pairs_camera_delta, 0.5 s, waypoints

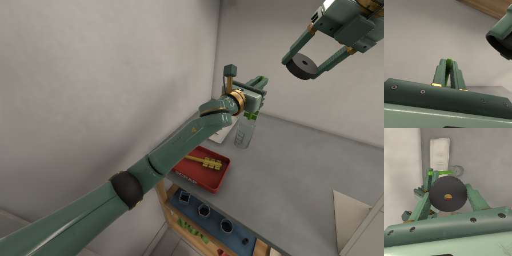R 264 -150 341, -24 44 86, 90 43 3, 69. L 212 -144 436, 74 -55 39, 66 48 -58, 12. Base. Camera 449, 0 -77 -64

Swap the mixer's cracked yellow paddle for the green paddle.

R: grip=-10 | L: position x=+0 y=+47 z=+41 grip=-12 | base forward=+0 left=+0 turn_left=+0.0
